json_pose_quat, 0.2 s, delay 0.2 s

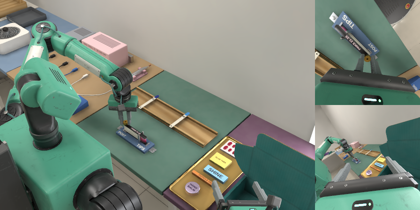R 342 -440 241, 60 79 -14, 76 -61 -22, 110. L 442 142 64, 0 -1 -100, -60 80 -1, 20. Base. Camera -228 -728 1030, 54 55 -63, 70 -72 -3
{"right": {"position": [0.342, -0.440, 0.241], "rotation": [0.354, -0.709, -0.260, -0.552], "gripper": 0.110}, "left": {"position": [0.442, 0.142, 0.064], "rotation": [0.002, 0.315, -0.949, 0.004], "gripper": 0.020}, "base": [0.000, 0.000, 0.000]}

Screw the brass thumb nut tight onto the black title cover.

{"left": {"position": [0.442, 0.142, 0.063], "rotation": [0.001, -0.134, -0.991, 0.002], "gripper": 0.017}}
